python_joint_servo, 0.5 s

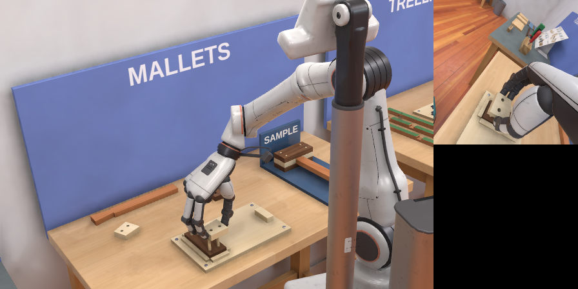R joints -26 7 119 25 69 -129, 386 308 101, 0 -1 -100, -35 94 -1, 50, tips 21 30 177, 34 101 178, 9 102 178, -15 61 79, -31 59 72. Torso joints 478. Base. Camera -842 553 973, 87 -19 -45, -24 -97 -6
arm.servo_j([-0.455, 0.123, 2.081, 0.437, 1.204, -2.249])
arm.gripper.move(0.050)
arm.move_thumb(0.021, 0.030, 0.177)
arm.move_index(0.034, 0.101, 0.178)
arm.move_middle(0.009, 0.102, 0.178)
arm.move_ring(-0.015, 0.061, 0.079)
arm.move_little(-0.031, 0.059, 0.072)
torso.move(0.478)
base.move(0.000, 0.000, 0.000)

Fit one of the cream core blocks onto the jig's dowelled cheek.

arm.servo_j([-0.455, 0.138, 2.077, 0.455, 1.194, -2.263])
arm.gripper.move(0.035)
arm.move_thumb(0.022, 0.051, 0.172)
arm.move_index(0.033, 0.090, 0.176)
arm.move_middle(0.008, 0.091, 0.175)
arm.move_little(-0.030, 0.059, 0.072)
